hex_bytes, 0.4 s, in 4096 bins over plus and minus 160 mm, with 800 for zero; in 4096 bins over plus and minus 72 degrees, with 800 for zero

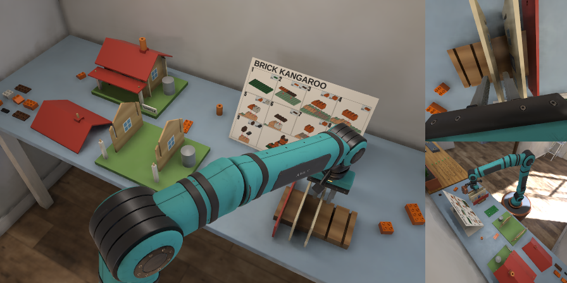R 314 877 587, 0 100 0, -90 0 44, 28. Base. Camera 977, 0 74 68, 100 0 0

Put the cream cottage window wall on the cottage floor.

80480C80C80A7FB800FFF800800800
